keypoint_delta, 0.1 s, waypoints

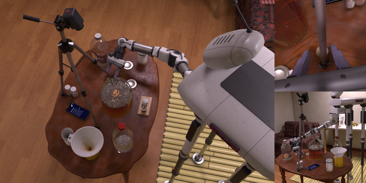R -166 1588 1053, -37 60 -71, -89 -1 46, 50. Base. Camera 1639, 0 86 51, 100 0 0

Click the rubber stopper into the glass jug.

R485524499520500498514499485 B500500500
